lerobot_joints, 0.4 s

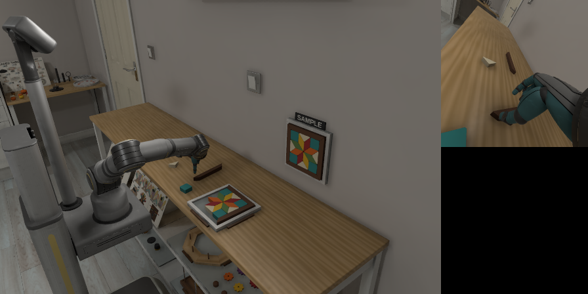R joints 87 53 85 115 -14 44 -55, 437 -4 64, -5 18 -98, 59 80 12, 29, tips 12 11 105, 13 67 105, 5 36 62. Torso joints 439. Base. Camera -152 -1101 764, 50 75 -44, 82 -57 -5
{"j1.pos": 87.5, "j2.pos": 53.0, "j3.pos": 84.8, "j4.pos": 115.1, "j5.pos": -13.9, "j6.pos": 44.4, "j7.pos": -55.0, "grip.pos": 35, "thumb_x.pos": 12.4, "thumb_y.pos": 10.8, "thumb_z.pos": 104.6, "index_x.pos": 12.7, "index_y.pos": 67.4, "index_z.pos": 105.3, "middle_x.pos": 5.3, "middle_y.pos": 36.5, "middle_z.pos": 62.3, "t1.pos": 439.4, "forward.pos": 0.0, "left.pos": 0.0, "turn_left.pos": 0.0}

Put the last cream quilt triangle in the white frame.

{"j1.pos": 69.4, "j2.pos": 49.8, "j3.pos": 85.4, "j4.pos": 115.6, "j5.pos": -16.8, "j6.pos": 42.6, "j7.pos": -55.3, "grip.pos": 36, "thumb_x.pos": 12.5, "thumb_y.pos": 10.5, "thumb_z.pos": 104.5, "index_x.pos": 12.7, "index_y.pos": 67.6, "index_z.pos": 105.3, "middle_x.pos": 5.3, "middle_y.pos": 36.5, "middle_z.pos": 62.8, "t1.pos": 439.4, "forward.pos": 0.0, "left.pos": 0.2, "turn_left.pos": 0.0}
